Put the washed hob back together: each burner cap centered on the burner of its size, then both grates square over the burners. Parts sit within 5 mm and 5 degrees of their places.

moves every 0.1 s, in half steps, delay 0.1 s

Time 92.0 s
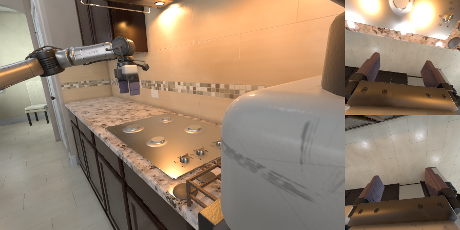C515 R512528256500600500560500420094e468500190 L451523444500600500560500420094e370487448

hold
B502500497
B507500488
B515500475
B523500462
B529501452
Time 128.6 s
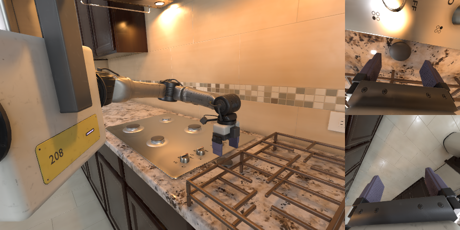C515 R495528215500600500494500400094e418500193 L545583414499600500580500560087e493528475

L502522492e506504494
hold
hold
hold
L498510502500500500489
L498522502
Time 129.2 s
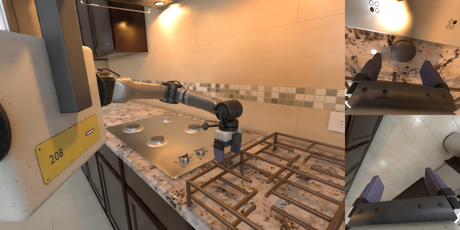C515 R495528215500600500494500400094e418500193 L546586413500600500580500560087e493529474

L498528500
L500528500
L500524500
L500518500
L500510500
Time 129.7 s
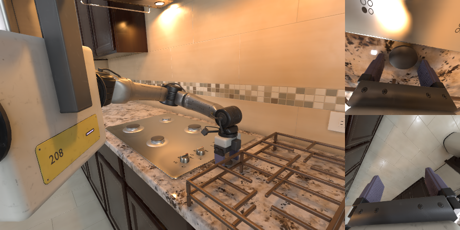C515 R495528215500600500494500400094e418500193 L545592413500600500580500560076e493532474

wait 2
L500504500500500500460
L500504500500500500460
L500504500500500500460
hold
L498504498500500500460
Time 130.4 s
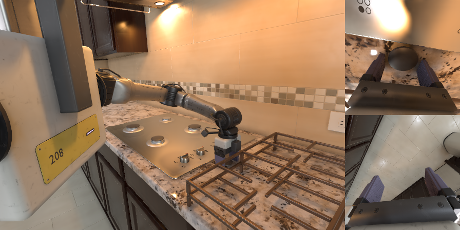C515 R495528216500600500494500400094e418500193 L546593413500600500580500560062e493532474

L498504498500500500460
L498504498500498500490
L498504500500498500490
L498494500500500500490
L496476502
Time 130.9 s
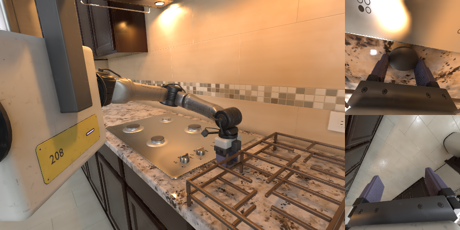C515 R495528215500600500494500400094e418500193 L545593413500600500580500560061e493532474

L493450516500502500500
L486432537
L476430561500504500500
L465446582500506500500
L458462594500506502500
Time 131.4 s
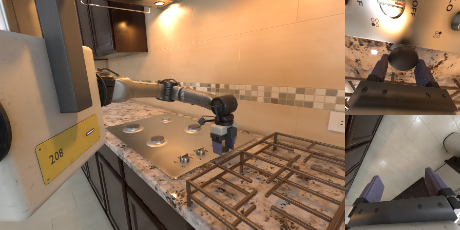C515 R495528215500600500494500400094e418500193 L542579422501600500581500558061e483524483

L456476602500506502500
L456488604500506500500
L456496604500506500500
L456498604500508500500
L458500604502508500500
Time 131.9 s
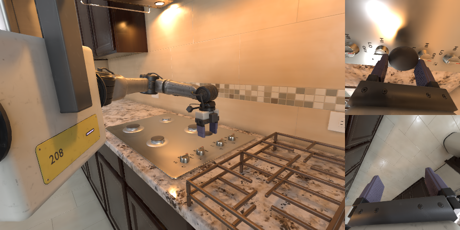C515 R495528215500600500494500400094e418500193 L530574450500600499585500553061e459517494

L456500604502506500500
L456500604500506500500
L456500604500506500500
L456500606500506500500
L456498604500508500500e442484503
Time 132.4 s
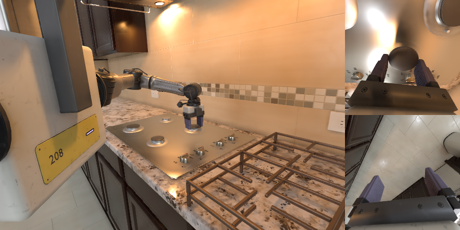C515 R495528215500600500494500400094e418500193 L518574478500600500588500548061e439510497

L456500604502508502500e448490501
L456500604502506500500
L456498604500506500500
L456500604500506500500
L456500604502508500500
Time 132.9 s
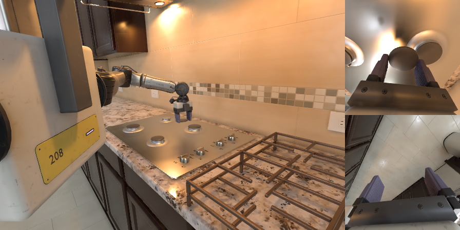C515 R495528215500600500494500400094e418500193 L505574509500600499591500542061e428506497

L456500604502508500500
L456498604500506500500
L456500606500506500500e498506500
L456502604502508500500e508512502
L458504602502508500500e518514503
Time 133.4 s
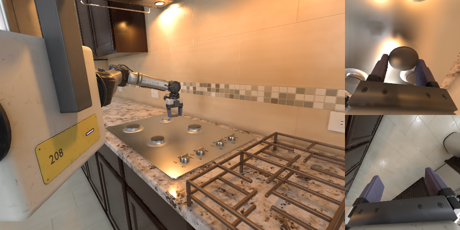C515 R495528215500600500494500400094e418500193 L494574538500600500594500535061e426507496

L458510602502506500500
L460520598502506500500
L463532590500506502500
L474538569500506502500
L486536541
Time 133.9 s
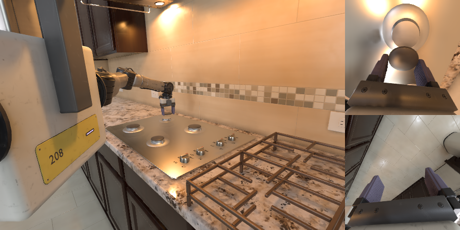C515 R495528215500600500494500400094e418500193 L484580560500600499595500531061e440513497

L493534522
L497528510502500500500
L500518504
hold
hold
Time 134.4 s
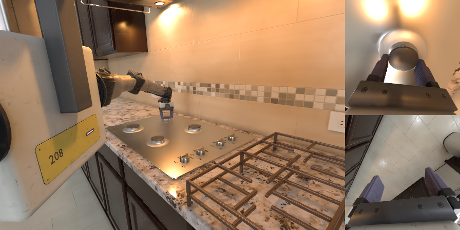C515 R495528215500600500494500400094e418500193 L482587565500600500596500530061e445516496

hold
L500500500500500500511
hold
L500500500
hold
hold
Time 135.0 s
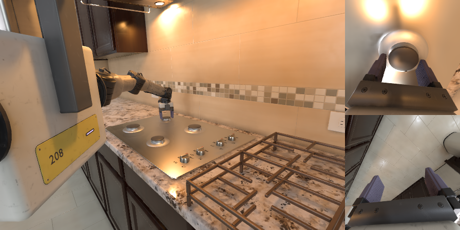C515 R495528215500600500494500400094e418500193 L482587565500600500596500530072e445516496

hold
L502490498
L502474496
L507454484498502500500
L516438467
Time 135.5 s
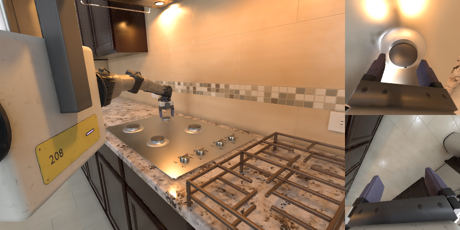C515 R495528215500600500494500400094e418500193 L483581563500600500596500529072e441513497

L525436447500504500500
L534444426
L543460412500506500500e450486497
L548472405500506500500
L550482401498506500500
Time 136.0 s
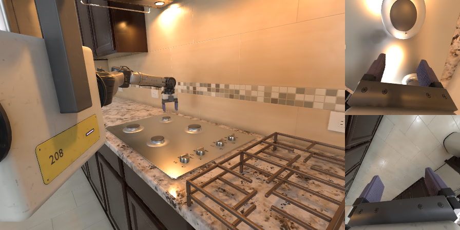C515 R495528215500600500494500400094e418500193 L494567541500600501597500524072e427508497

L548490399498506500500
L548494401498508500500
L548496401498508500500
L550496399498506500500
L548496399498506500500
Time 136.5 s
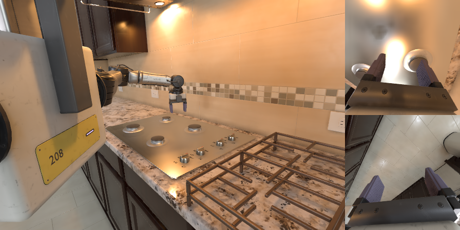C515 R495528215500600500494500400094e418500193 L506565514500600501598500518072e427506496

L548496401498506500500
L548496401498506500500
L548494401498506500500
L548494403498506500500
L548494403500506500500
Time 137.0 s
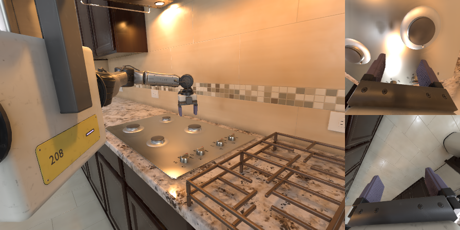C515 R495528215500600500494500400094e418500193 L519564488500600500599500513072e437509497

L548494403500508500500
L548494401
L548494401498506500500
L548494401500508500500e577518489
L548494403500508500500e579514485
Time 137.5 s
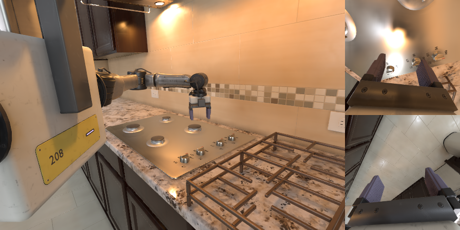C515 R495528215500600500494500400094e418500193 L530562464500600500600500507072e455514495

L548494403500506500500e584514477
L548494403500506500500e584514473
L548494403498506500500e588512465
L548494403498506500500e589512459
L548494403500506500500e587510455
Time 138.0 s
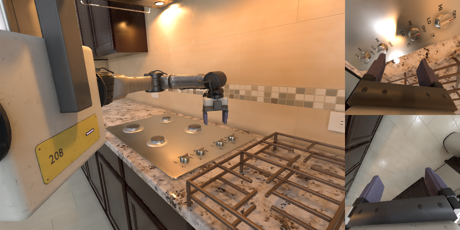C515 R495528215500600500494500400094e418500193 L544560434500600500600500501072e478518486

L548494403500506500500
L546494403500506500500
L546494401500506500500
L548494401500506500500
L548494403498508500500
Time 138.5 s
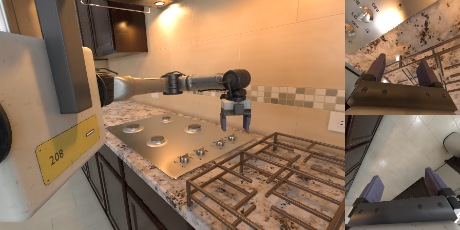C515 R495528215500600500494500400094e419501193 L555559410499600501600501496072e500520470

L548494403498508498500
L548496403500506498500
L548500403500506500500
L548506403500506500500
L544514406500506498500
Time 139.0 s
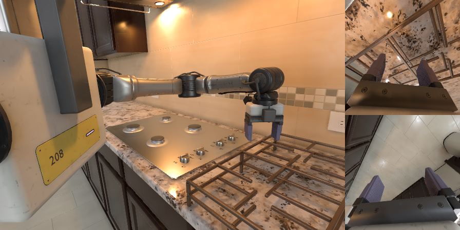C515 R495528215500600500494500400094e419501193 L569559381499600500599501489072e517520447

L539524416500506498500
L530532440
L516536467500502500500
L507528488
L502514496
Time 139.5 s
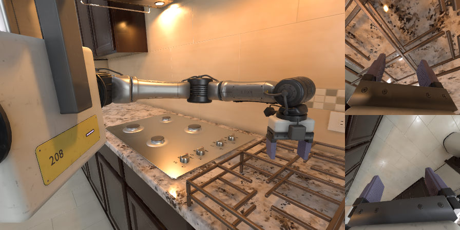C515 R495528215500600500494500400094e419501193 L574566369500600501599500486072e523524433

hold
hold
hold
hold
L500516502
L498532502
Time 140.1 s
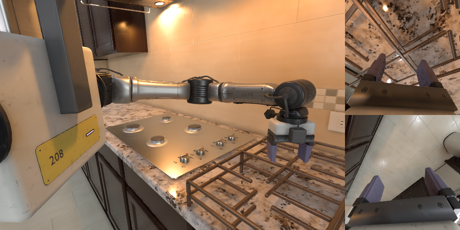C515 R495528215500600500494500400094e418500193 L575569370500600500599500486072e523524433

L498542502
L500540500
L500534500
L500524500
L500514500
